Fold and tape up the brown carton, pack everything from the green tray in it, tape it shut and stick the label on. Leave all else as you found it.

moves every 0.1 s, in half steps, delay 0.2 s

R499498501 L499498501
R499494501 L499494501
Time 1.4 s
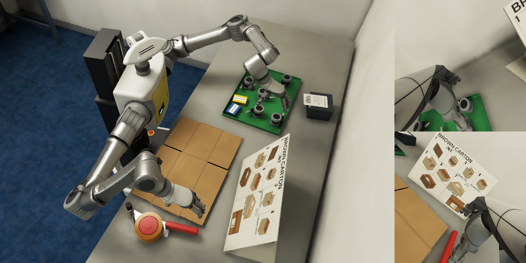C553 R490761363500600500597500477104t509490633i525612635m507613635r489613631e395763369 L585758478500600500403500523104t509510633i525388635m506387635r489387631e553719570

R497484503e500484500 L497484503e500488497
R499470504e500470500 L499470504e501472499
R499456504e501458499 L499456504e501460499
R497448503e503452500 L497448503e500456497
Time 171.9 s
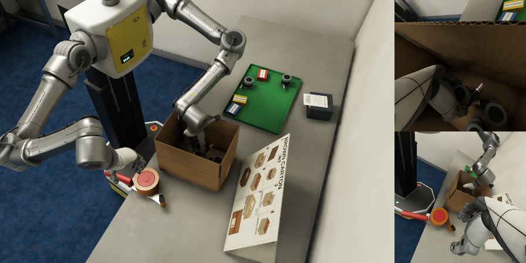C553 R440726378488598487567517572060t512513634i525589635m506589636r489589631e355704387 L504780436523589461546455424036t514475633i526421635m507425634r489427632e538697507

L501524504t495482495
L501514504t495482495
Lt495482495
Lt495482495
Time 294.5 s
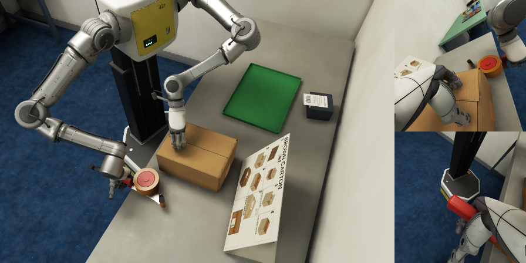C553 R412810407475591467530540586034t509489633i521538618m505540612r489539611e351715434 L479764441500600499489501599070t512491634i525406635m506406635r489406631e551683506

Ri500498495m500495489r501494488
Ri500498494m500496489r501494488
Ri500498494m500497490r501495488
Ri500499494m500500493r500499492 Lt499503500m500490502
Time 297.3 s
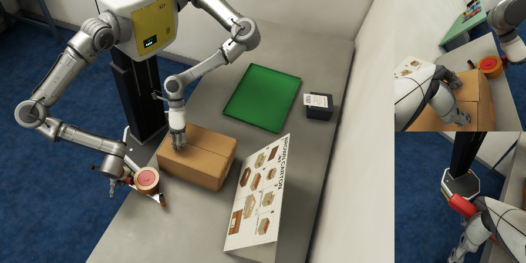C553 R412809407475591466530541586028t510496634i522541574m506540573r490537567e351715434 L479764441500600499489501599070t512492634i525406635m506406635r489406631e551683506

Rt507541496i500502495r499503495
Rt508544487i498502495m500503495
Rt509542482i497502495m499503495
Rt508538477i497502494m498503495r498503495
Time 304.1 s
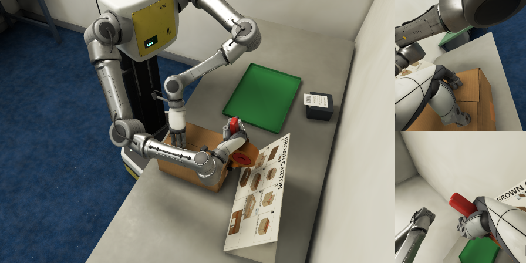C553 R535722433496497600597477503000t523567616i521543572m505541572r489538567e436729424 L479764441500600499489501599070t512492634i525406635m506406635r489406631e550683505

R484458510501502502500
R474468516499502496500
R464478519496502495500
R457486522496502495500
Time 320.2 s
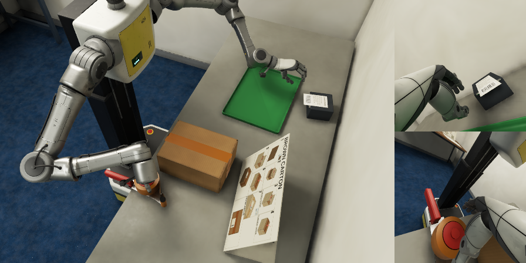C553 R446779405500600500472500596104t507476626i525627626m506627627r489628623e371721381 L627770532558581489421559515040t514477634i525421635m507421635r489421631e538711612

hold
hold
E497500
E483501
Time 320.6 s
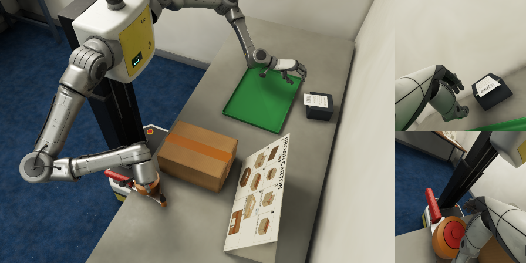C553 R445779404500600500472500596104t507476626i525627626m506627627r489628623e371720381 L627769531558581489421559515040t514477634i525421635m507421635r489421631e538711612

E458503
E426505
E396507
E371508
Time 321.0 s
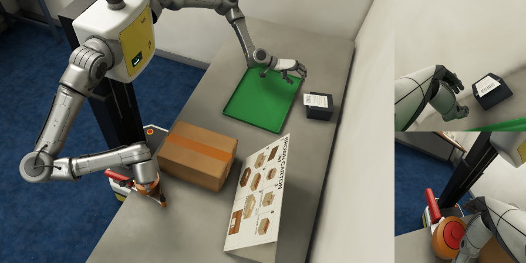C553 R446779404500600500472500596104t507476626i525627626m506627627r489628623e371720381 L627769531558581489421559515040t514477634i525421635m507421635r489421631e538711612

E354509
E347509
E351509
E364509
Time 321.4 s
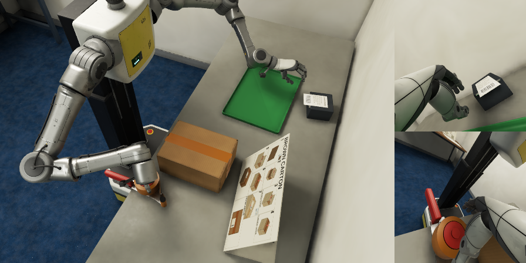C553 R446779404500600500472500596104t507476626i525627626m506627627r489628623e371721381 L627769531558581489421559515040t514477634i525421635m507421635r489421631e538711612

E386507
E417505
E451503
hold
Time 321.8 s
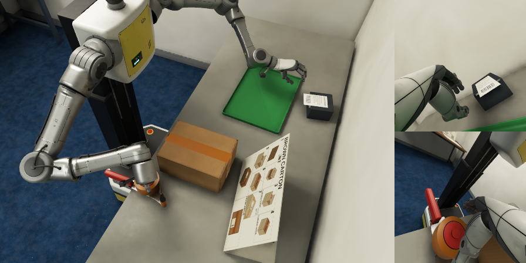C553 R445779404500600500472500596104t507476626i525627626m506627627r489628623e371721381 L627769531558581489421559515040t514477634i525421635m507421635r489421631e538711612

hold
hold
hold
hold
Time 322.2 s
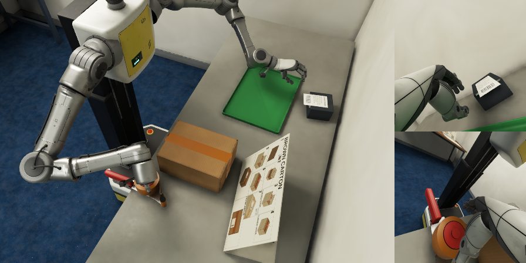C553 R446779404500600500472500596104t507476626i525627626m506627627r489628623e371721381 L627769531558581489421559515040t514477634i525421635m507421635r489421631e538711612

hold
R499520506500498500500
R500540508500494500500
R501546506
R499544504
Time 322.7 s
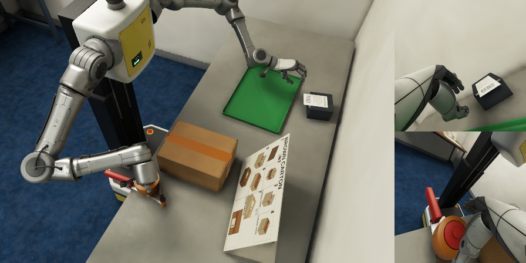C553 R445781404500600500471500596104t507476626i525627626m506627627r489628623e371722382 L627769531558581489421559515040t514477634i525421635m507421635r489421631e538711612

R497544503
R498540502
R498524502
hold
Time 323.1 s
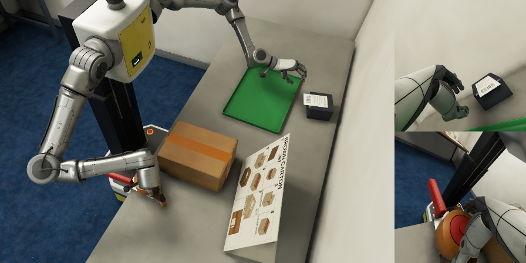C553 R446791405500600500469500595104t507476626i525627626m506627627r489628623e373727384 L627769531558581489421559515040t514477634i525421635m507421635r489421631e538711612

hold
hold
Rt501504501i500497503m500496503r500496503
Rt501507503i500493505m500492505r500492505
Rt501510505i500490506m500489506r500490506
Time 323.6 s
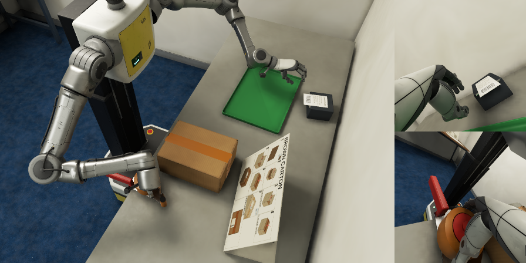C553 R446794405500600500469500595104t507476626i525626626m506627627r489628623e373729385 L627769531558581489421559515040t514477634i525421635m507421635r489421631e538711612

Rt501510505i500489506m500489505r500489506
Rt499495498i500490505m500489504r500489504
Rt499491496i500499500m500490502r500489502
Rm500490500r500489500
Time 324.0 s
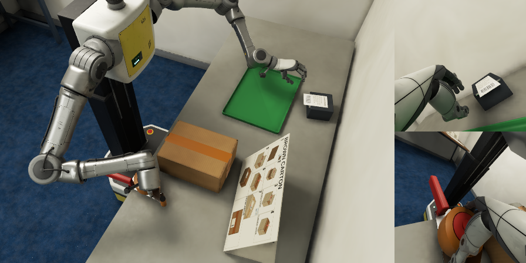C553 R446794405500600500469500595104t508483630i525618632m506614634r489615630e373728385 L627769531558581489421559515040t514477634i525421635m507421635r489421631e538711612

Ri500499500m500496500r500495500
R500502498t500517506i500489503m500499500r499500500
Rt500535509i499480505m500495501r500502500
Rt500547508i498473505m500489500
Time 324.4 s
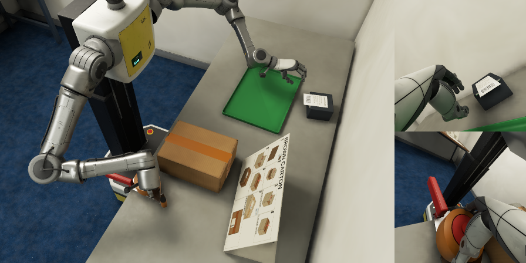C553 R446794406500600500469500595104t507474626i525615634m506605635r489604631e373728385 L627769531558581489421559515040t514477634i525421635m507421635r489421631e538711612

Rt499541506i498471505m500487500
R498494502t499538505m500486500
R498474502t498537505
R498454498500510500500t498537505
